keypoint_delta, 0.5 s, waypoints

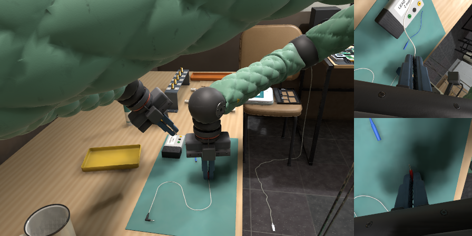R 53 500 605, 1 100 0, 100 -1 -2, 4. L -39 399 681, 55 81 23, 75 -59 30, 4. Camera 1314, -3 47 88, 100 6 0

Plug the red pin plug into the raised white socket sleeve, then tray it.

R525436518397463465383481473 L500500500497503499503497501
